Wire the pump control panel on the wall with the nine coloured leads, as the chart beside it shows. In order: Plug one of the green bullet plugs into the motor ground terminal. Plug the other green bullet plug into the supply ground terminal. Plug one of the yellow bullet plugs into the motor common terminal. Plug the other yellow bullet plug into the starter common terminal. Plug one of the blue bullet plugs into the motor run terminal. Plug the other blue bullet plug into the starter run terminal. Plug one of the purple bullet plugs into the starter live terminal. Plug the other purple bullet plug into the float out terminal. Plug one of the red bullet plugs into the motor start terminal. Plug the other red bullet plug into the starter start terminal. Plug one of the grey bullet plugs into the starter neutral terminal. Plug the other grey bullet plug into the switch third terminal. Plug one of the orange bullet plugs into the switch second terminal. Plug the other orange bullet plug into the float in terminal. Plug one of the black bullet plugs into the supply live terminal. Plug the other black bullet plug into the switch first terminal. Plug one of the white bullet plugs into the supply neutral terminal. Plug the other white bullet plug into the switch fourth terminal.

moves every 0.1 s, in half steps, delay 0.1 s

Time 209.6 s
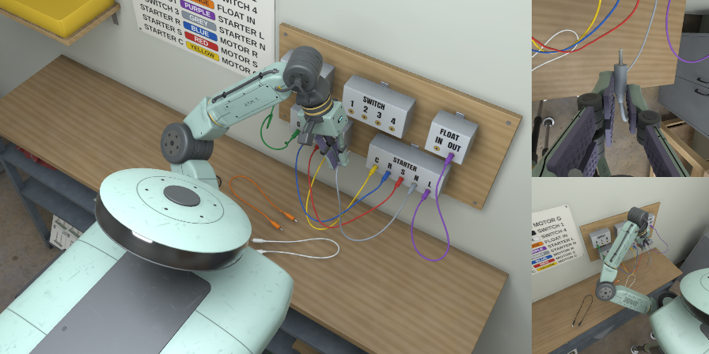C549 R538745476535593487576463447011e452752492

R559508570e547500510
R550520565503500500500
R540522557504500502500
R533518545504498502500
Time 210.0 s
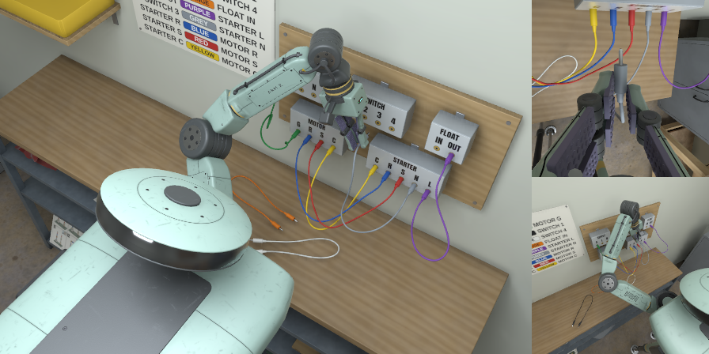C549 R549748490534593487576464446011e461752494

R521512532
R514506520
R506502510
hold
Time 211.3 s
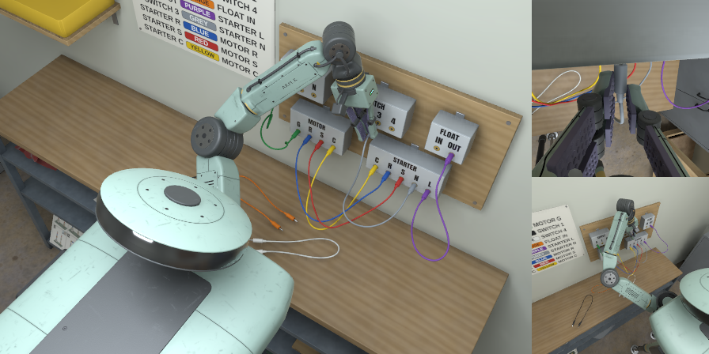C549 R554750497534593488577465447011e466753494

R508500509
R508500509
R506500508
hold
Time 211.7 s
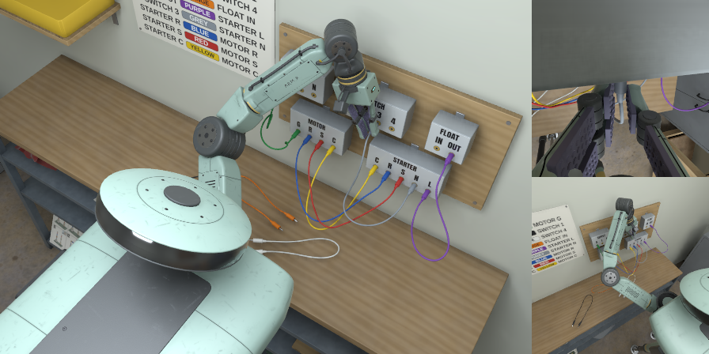C549 R555749499534593488577465447011e468752494

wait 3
R505502506
R508502509
R510502512e503494497
R512502514
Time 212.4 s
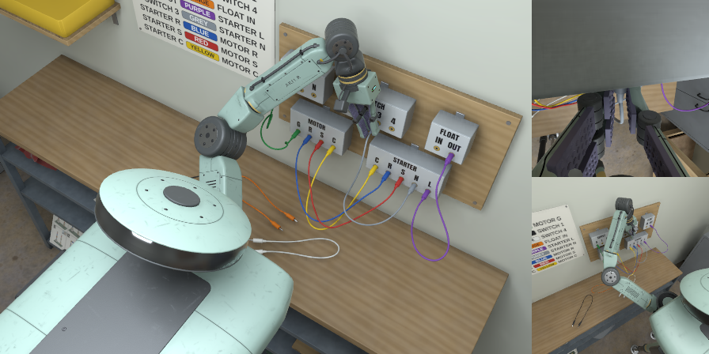C549 R555749499533593487577465447011e468752494

R513502515
R512502514
R513502515
R514502517
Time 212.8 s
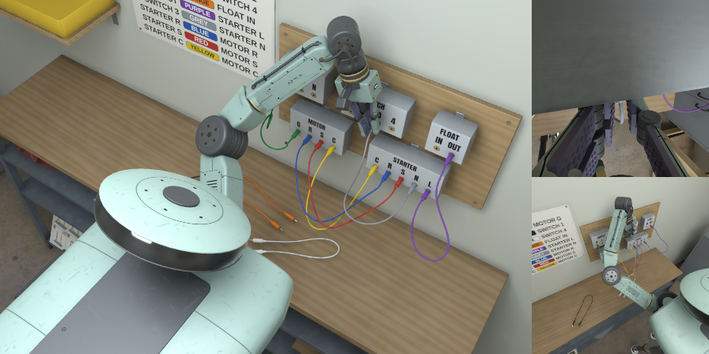C549 R556749500532594487577466447011e469751494

R513502515
R509502511
R506502508
R505502506
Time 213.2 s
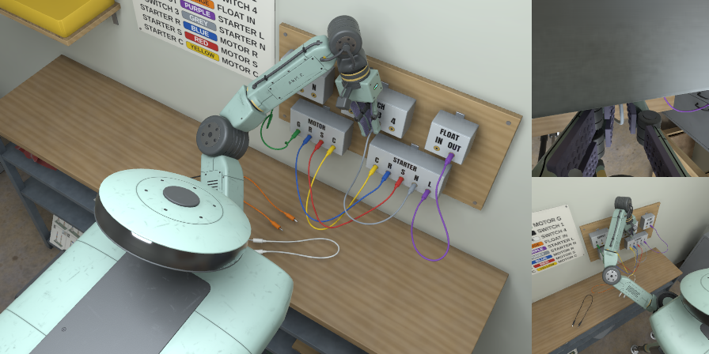C549 R556749500533594487577466447011e469751494

hold
R505502506
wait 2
R504502502
R502502499
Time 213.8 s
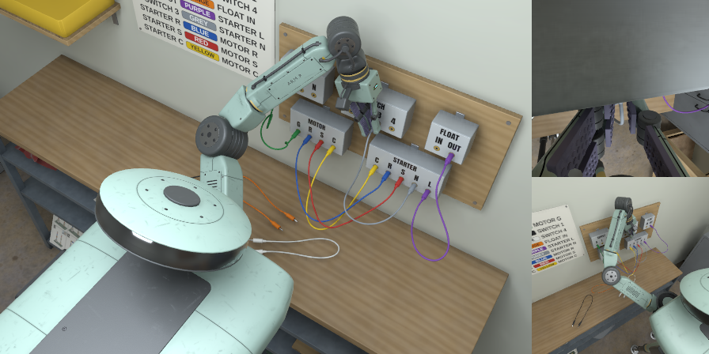C549 R556749500533593487577465447011e469752494

R500502497
R500502497500500500510
R500500497500502500508
hold
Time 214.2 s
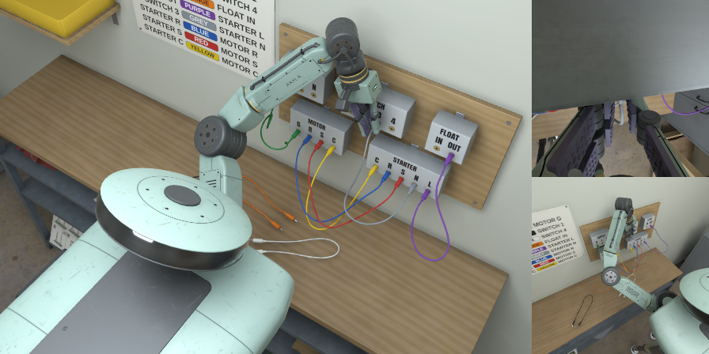C549 R556750500534593488577465447014e468752494

R500500500500500500500
hold
hold
hold
R494492500499500498500
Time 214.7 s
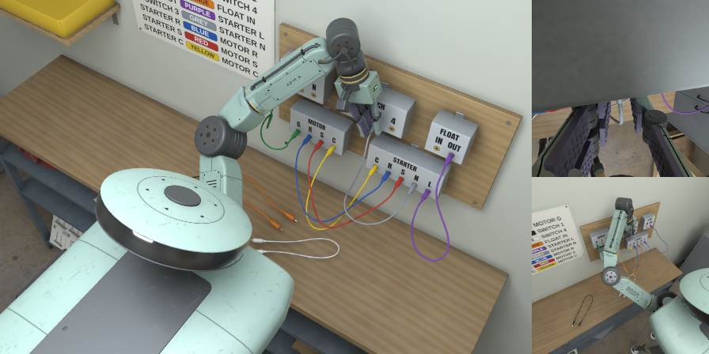C549 R556750500534593488577465447019e468752494

R489482496497500497500
R480472488495500494500
R472466479494500492500
R458466459494500492500e459496495
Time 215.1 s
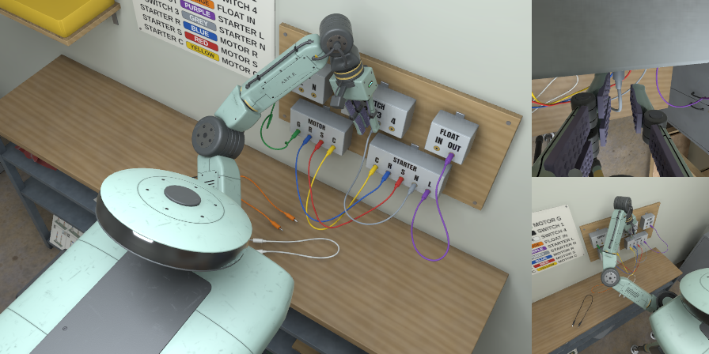C549 R552744497538591485576460448019e465751494

R441472440498502494524e444498492
R425480427503506497500e435504492
R413492424507514499500e435510492
R406512432513526503500e423508483
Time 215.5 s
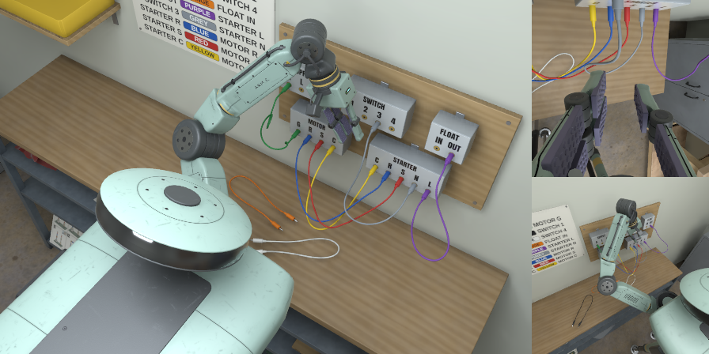C549 R537740483540590485572459444035e452752492

R404534448519538507500e419514482
R414562473523548509500e414520478
R429590497522554510500e415532477
R436610514519556510500e414538473
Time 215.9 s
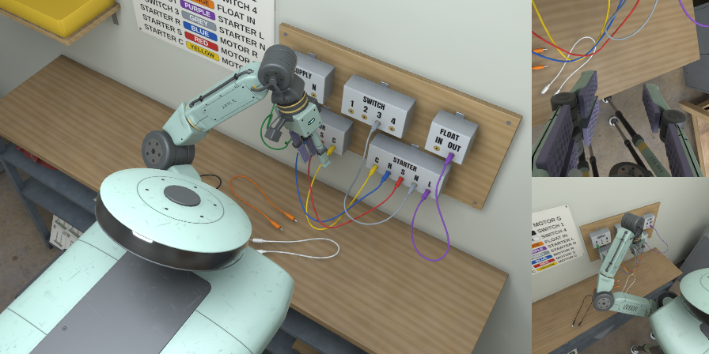C549 R518752476532594489551474418043e433757487

R441620523519556510500e414534463
R445620525516554510500e417524455
R447620524515554508500e423524452
R445620525514556507500e432528453
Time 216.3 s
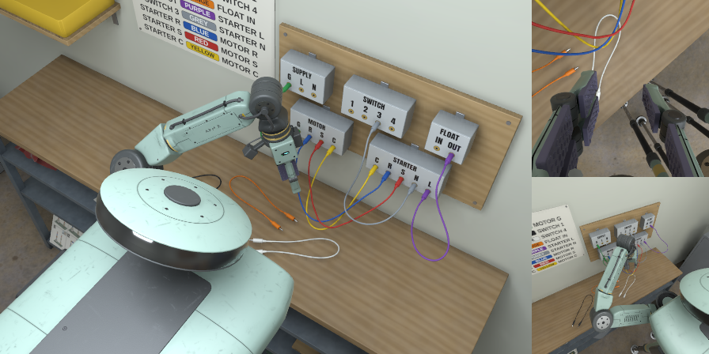C549 R507779481521597491514487402043e415764478

R444620526512556505500e439530452
R445618525512556505500e444538458
R446616522512554505500e452544462
R447616518509554505500e458564472
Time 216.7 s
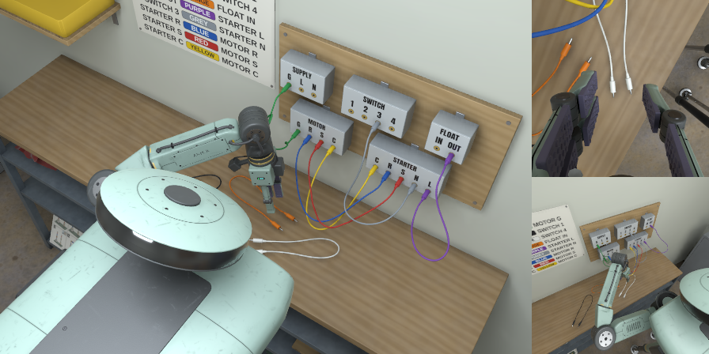C549 R494805486514599492473496404043e403772469

R449614514509552505500e468582480
R465610514508546504500e480582488
R484604519507538505500e494566500
R507588530504530505500
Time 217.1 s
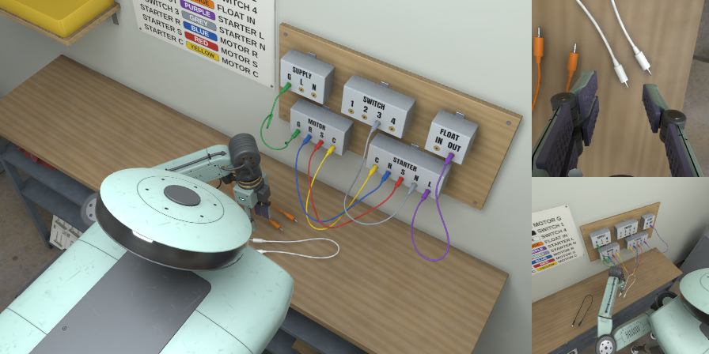C549 R487829490508599493442499418043e398789466

R523570543503522503500
R535544554504512502500
R539522556
R533508545503502500500e531494534
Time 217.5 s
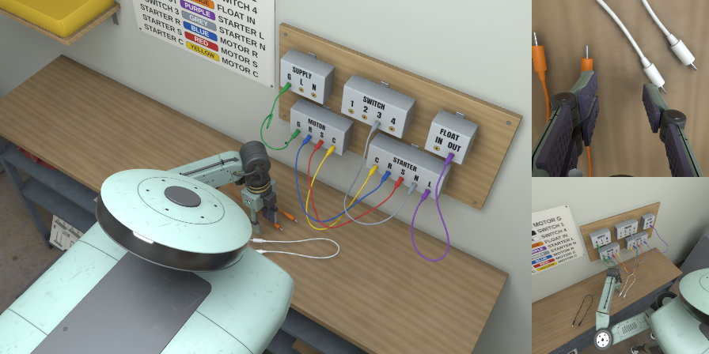C549 R493840500506600493434499425043e406795475

R522502529
R510498515
hold
hold
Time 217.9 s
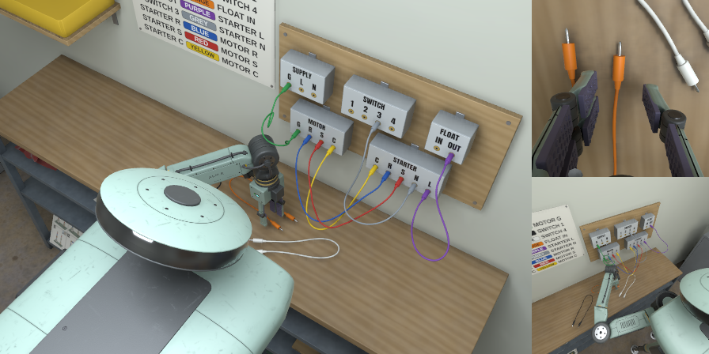C549 R496840504506600494433499426043e408794478

hold
R502502499500502500478
R506506498500506500500
R509512498500510500500
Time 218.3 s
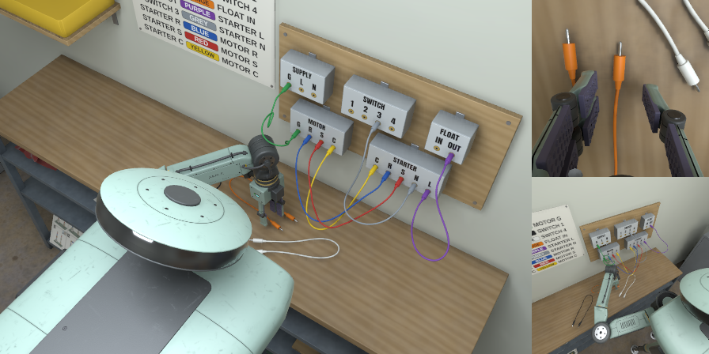C549 R497841504506600494432500427038e409794478

R509518498500510500500
R504524499500506500500
R502522499
R502516499
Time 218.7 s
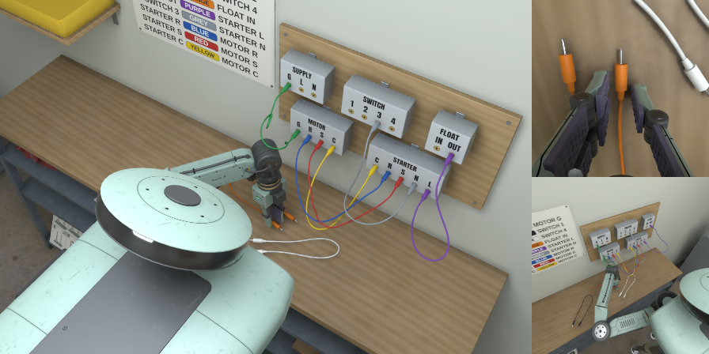C549 R498845504506600493428499430021e410797479

R500510500
hold
hold
R500504500500500500479
hold
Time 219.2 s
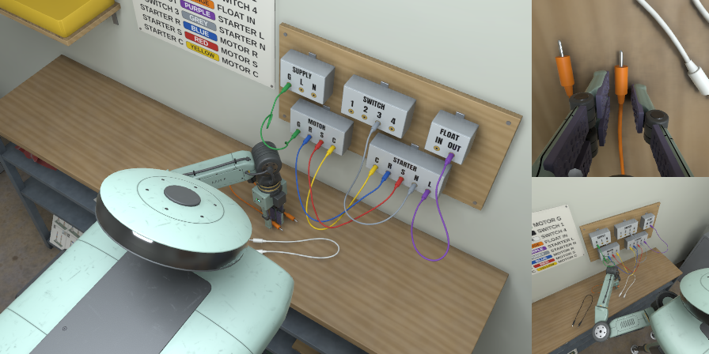C549 R498846504506600494428500430021e409797478

hold
hold
hold
hold
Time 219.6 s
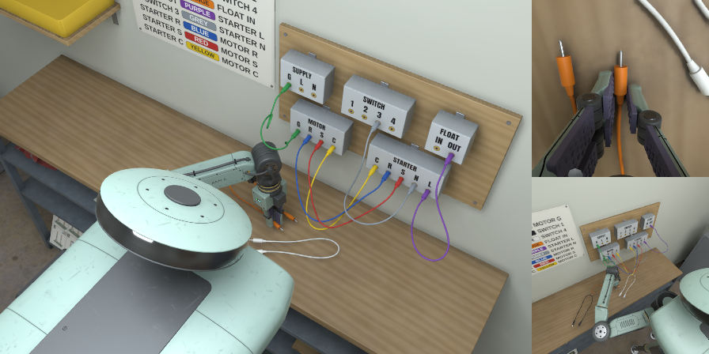C549 R498846504506600494428500430011e409798478

hold
hold
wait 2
R496494495
R492484491
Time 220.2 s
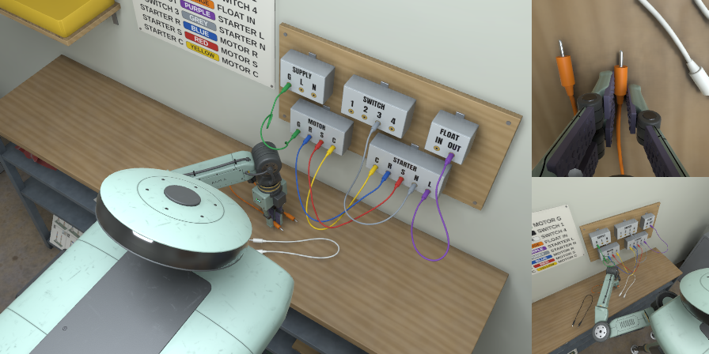C549 R498846504506600494428500430011e409797478

R482476473
R471472456498498501500e470484470
R462460446497488500500e460478458
R462446443496476498500e457476452
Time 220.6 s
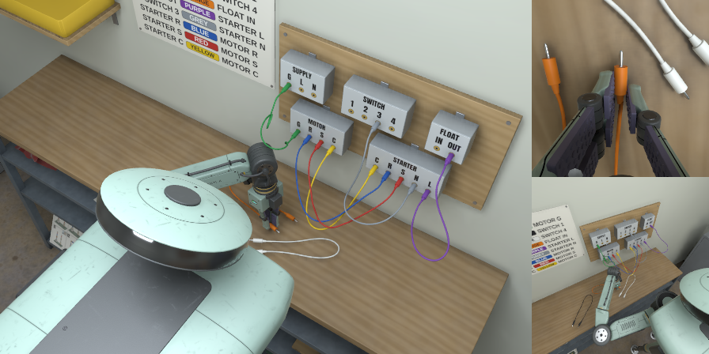C549 R493841497506600494429500429011e403794472

R479422453493462495500e470462465
R500402463491448495500e489444483
R529396466488442495500e508430504
R551398465486440493500e523422515
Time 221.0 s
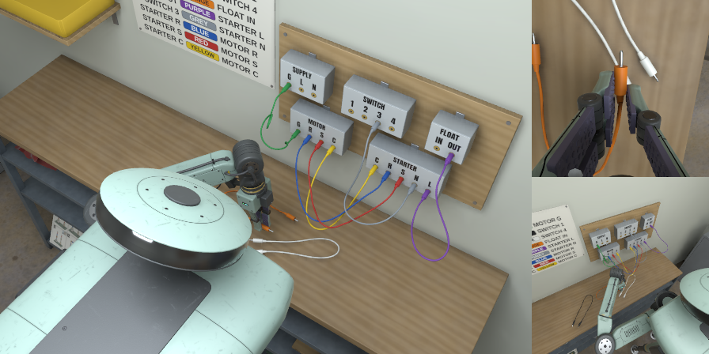C549 R490823487511599493455499411011e400783468

R564402462484440493500e531416518
R572400458482438494500e536410514
R572402455482440494500e538410508
R573400457481440493500e542428512
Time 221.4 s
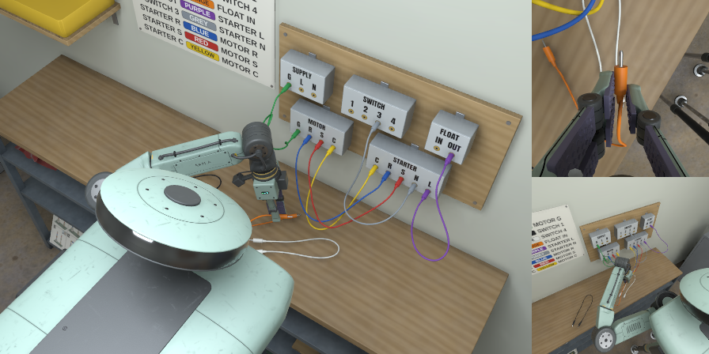C549 R504802479519598489497489401011e407764470

R573400457478440492500e547452525
R573400457476440494500e560476544
R572402458478442495500e569492557
R572400455476442497500e583494561
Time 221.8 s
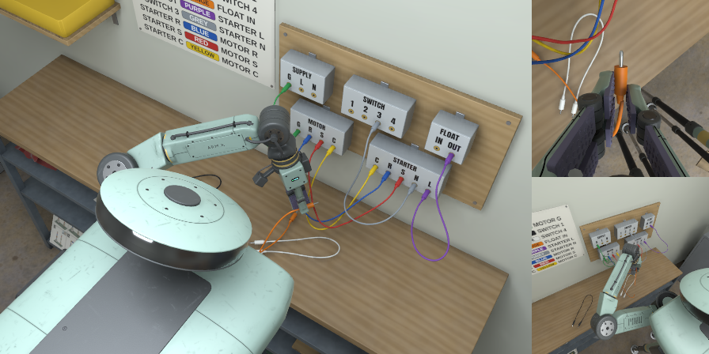C549 R519781469528595485539475411011e420756478

R570404456475446495500e584486550
R569408458478452495500e584482541
R560416463481464495500e585486536
R554426468485476494500e578488528
